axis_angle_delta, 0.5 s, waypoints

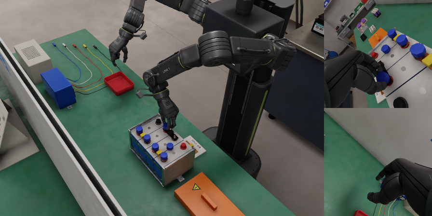R 465 -286 269, 0 0 -100, 100 1 0, 21, tips 13 16 105, 13 62 105, 5 36 62, -8 34 56, -18 33 50. L 460 48 157, 0 0 -100, -1 -100 0, 19, tips 12 -23 104, 20 -56 105, 5 -54 105, -9 -36 47, -18 -35 43. Base. Camera 959 684 1055, -42 -57 -71, -80 60 0

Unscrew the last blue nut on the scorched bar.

right position: 0.1 -0.1 -0.1; thumb: 0.0 0.0 0.0; index: 0.1 0.0 0.0; middle: 0.0 0.0 -0.1; ring: 0.0 0.0 0.0; little: 0.0 0.0 0.0
left position: 0.2 -0.1 0.6; rotation: 0.00 0.00 -1.00 23.2; gripper: 2.3; thumb: 0.0 0.3 0.0; index: 0.0 -0.1 0.0; middle: 0.0 -0.1 0.0; ring: 0.0 0.0 0.0; little: 0.1 0.1 0.1
base: 0.0 0.0 0.0
